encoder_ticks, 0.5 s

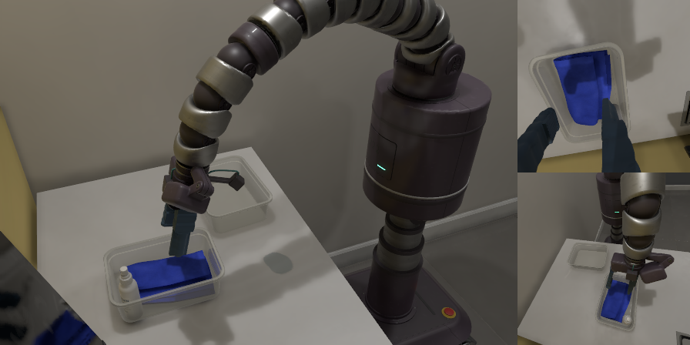R joints -13 22 -3 12 -3 17 22, 741 182 141, 25 0 -97, 3 100 1, 75. Torso joints 229. Camera 836 926 835, -29 -77 -57, -93 36 -2
1900,2302,2019,2186,2010,2240,2296,75,229

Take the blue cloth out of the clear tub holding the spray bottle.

1911,2342,2018,2161,1998,2233,2296,75,229
